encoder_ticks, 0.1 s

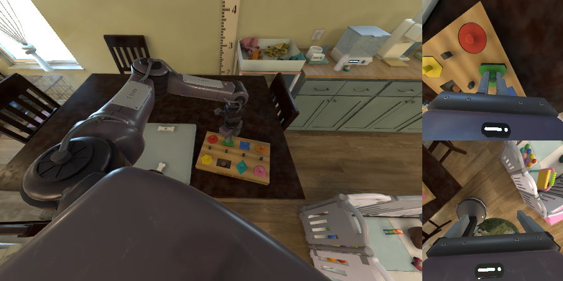R joints -15 131 8 108 -66 34 123, 430 -409 301, 0 0 -100, 0 -100 0, 110. L joints 85 38 -105 83 -71 -2 32, 521 209 64, 0 0 -100, 97 -24 0, 14. Torso joints 885. Base. Head 35 55. Camera 116 40 670, 47 33 -82, 57 -82 0
1879,3536,2142,3272,1294,2432,3452,110,3012,2476,848,2995,1242,2023,2414,14,885,0,0,2048,2443,2674

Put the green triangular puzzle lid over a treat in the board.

1879,3536,2142,3272,1294,2432,3452,110,3010,2476,847,2992,1244,2023,2410,11,885,0,0,2048,2441,2674
